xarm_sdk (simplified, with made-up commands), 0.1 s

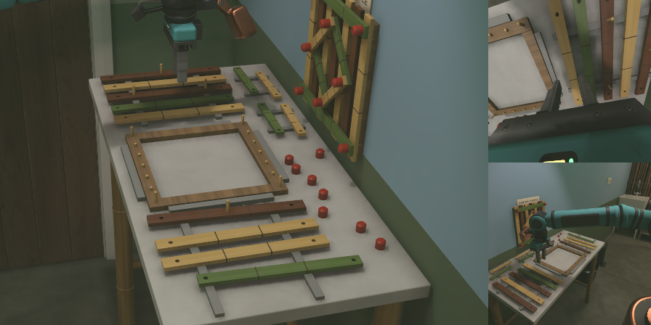R 896 100 112, 0 0 -100, 33 94 0, 33. Camera 56 -1249 853, 52 68 -52, 81 -58 4
arm.set_servo_cartesian([895.9, 100.1, 112.0, -179.8, 0.1, 160.5])
arm.set_gripper_position(258)

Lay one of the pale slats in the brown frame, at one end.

arm.set_servo_cartesian([895.6, 99.7, 89.6, -179.9, 0.1, 160.5])
